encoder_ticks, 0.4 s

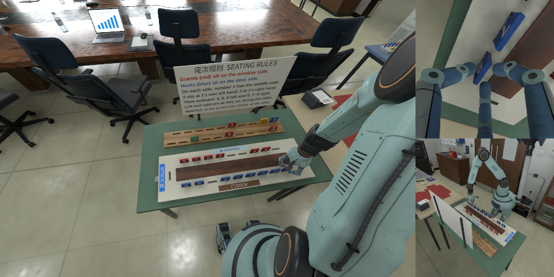R joints 32 29 128 12 17 -48, 301 -204 39, -1 -1 -100, 100 9 -1, 27, tips 0 -22 146, 18 11 146, -18 11 146. Torso joints 277. Base. Camera 43 205 719, 55 -4 -84, -7 -100 0
2407,2376,3501,2185,2244,1503,27,0,-22,146,18,11,146,-18,11,146,277,0,0,2048

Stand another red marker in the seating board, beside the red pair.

2362,2383,3372,2124,2362,1611,28,0,-22,146,18,11,146,-19,11,146,278,0,0,2048
